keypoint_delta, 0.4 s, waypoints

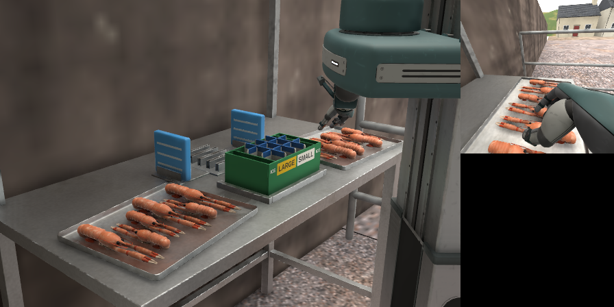R 311 420 1535, -46 76 47, 77 7 63, 25, tips 15 19 124, 15 75 125, 6 43 74. Base. Camera 522, 0 32 95, 100 0 0

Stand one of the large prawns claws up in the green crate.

R450529582494487513483480512t500500500i500500500m500500500 B500500500
